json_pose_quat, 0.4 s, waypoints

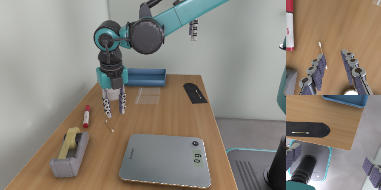R 501 -181 220, 0 0 -100, 0 -100 0, 116. L 775 200 59, 8 -13 -99, -82 -58 1, 34. Camera 589 724 405, 15 -87 -47, -99 -14 -4
{"right": {"position": [0.501, -0.181, 0.220], "rotation": [0.000, 1.000, 0.000, -0.001], "gripper": 0.116}, "left": {"position": [0.775, 0.200, 0.059], "rotation": [0.040, 0.886, -0.457, 0.067], "gripper": 0.034}}

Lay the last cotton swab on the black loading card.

{"right": {"position": [0.500, -0.181, 0.220]}, "left": {"position": [0.797, 0.216, 0.050], "rotation": [0.039, 0.892, -0.443, 0.079]}}
